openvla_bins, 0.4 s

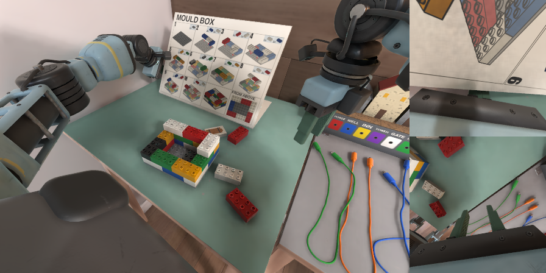R 216 -7 360, -1 73 68, 87 -33 37, 41. L -172 -284 787, 32 11 94, -28 96 -2, 0. Base. Head 38 43. Camera 371, 0 -73 -69

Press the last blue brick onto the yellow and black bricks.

128 128 128 128 128 128 94 121 136 122 128 128 128 2 128 128 128 128 128
